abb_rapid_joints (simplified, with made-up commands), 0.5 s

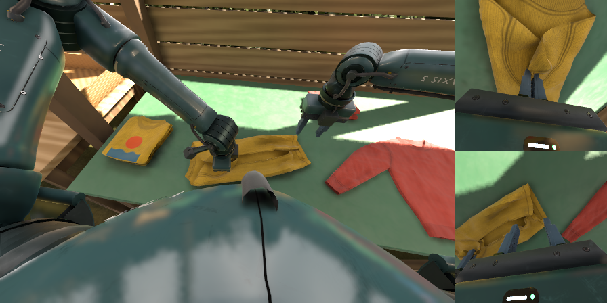R joints 105 45 -109 107 -87 76 -119, 465 -192 125, 11 0 -99, -1 -100 -1, 50. L joints 110 14 -130 122 -108 58 29, 371 67 36, 27 4 -96, 95 13 27, 3. Torso joints 356. Base. Head 9 54. Camera 101 11 474, 58 9 -81, 15 -99 0
T_ROB_R: MoveAbsJ [105.4,45.3,-109.4,107.1,-87.4,75.7,-118.7], v10, fine, tool0;
T_ROB_R: g_MoveTo 50.5;
T_ROB_L: MoveAbsJ [110.3,14.3,-129.7,122.3,-107.9,57.8,29.4], v10, fine, tool0;
T_ROB_L: g_MoveTo 3.4;
Set_torso [356.0];
Set_base [0.0,0.0,0.0];
Set_head [8.6,54.3];

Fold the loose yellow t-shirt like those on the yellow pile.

T_ROB_L: MoveAbsJ [109.5,12.4,-130.2,125.6,-114.4,60.8,37.3], v30, fine, tool0;
T_ROB_L: g_MoveTo 20.3;
Set_base [-0.2,-0.2,0.0];
Set_head [8.5,54.2];
